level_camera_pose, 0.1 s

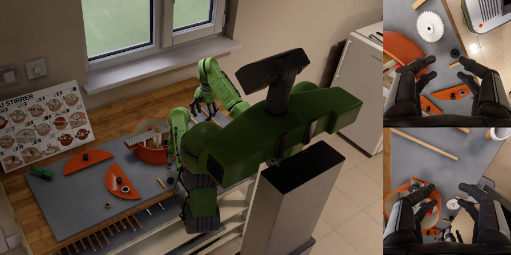R 132 1163 1435, 0 100 0, 84 0 -54, 44, tips 18 -30 147, 18 30 146, -18 30 147, -18 -30 147. L 4 1243 1211, -7 100 5, 8 6 -100, 43, tips 19 29 146, 18 -30 147, -18 -30 147, -18 30 146. Base. Camera 1367, 4 65 76, 100 -7 0
R533791609500600500584500446044t500500500i500500500m500500500r500500500 L501811553493600505508506400043t500500500i500500500m500500500r500500500 B500500500

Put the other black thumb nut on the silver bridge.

L504821549493600505508506400044i500501500
